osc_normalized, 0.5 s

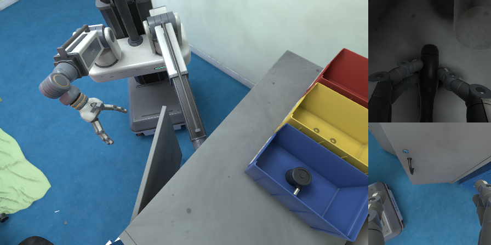R 527 -87 825, 32 47 -83, 91 -40 12, 126, tips 0 -75 146, 12 74 147, -12 74 147. L 863 269 512, 60 10 -79, -21 -94 -28, 21, tips 0 18 145, 12 -17 146, -12 -22 147. Camera 859 177 1472, -41 1 -91, 18 98 -7

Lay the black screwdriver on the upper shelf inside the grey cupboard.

[0.000, 0.000, 0.000, 0.000, 0.000, 0.000, -1.00, 0.000, 0.000, 0.000, 0.000, 0.000, 0.000, 0.000, 0.000, 0.000, -0.002, -0.001, 0.040, 0.000, 0.000, 0.000, 0.56, 0.000, 0.151, 0.054, 0.000, -0.136, 0.050, 0.000, -0.133, 0.043]
